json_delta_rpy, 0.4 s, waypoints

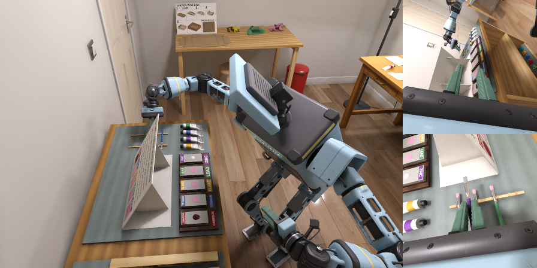R 490 -521 94, 35 61 -71, 87 -49 0, 8. L 416 231 192, -13 -97 -21, -12 22 -97, 28. Base. Camera 887 565 972, -42 -65 -63, -83 55 -1

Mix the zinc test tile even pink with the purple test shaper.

{"right": {"position": {"x": -77.5, "y": 59.3, "z": 12.7}, "rotation": {"roll": -5.0, "pitch": 3.0, "yaw": 0.1}, "grip": 0.06}, "left": {"position": {"x": -0.2, "y": -0.3, "z": 0.1}, "rotation": {"roll": 0.2, "pitch": -0.5, "yaw": 0.2}}, "base": {"forward": -0.3, "left": 0.2, "turn_left": 0.0}}
